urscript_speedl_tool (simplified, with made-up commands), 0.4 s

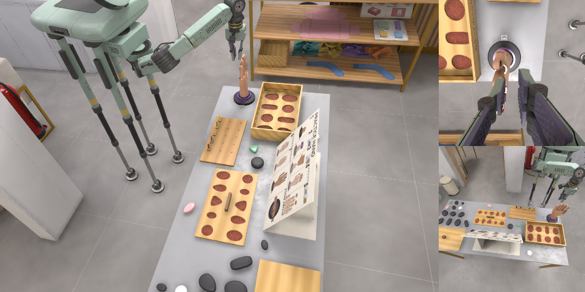R 0 845 1286, -2 100 1, -97 -2 24, 16. Base. Camera 1125, -7 75 65, 100 10 0

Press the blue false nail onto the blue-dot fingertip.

speedl(in_tool([0.209, 0.040, 0.095, 0.01, 0.02, 0.02]), a=5)
rq_move(221)
set_base([0.000, 0.000, 0.000])
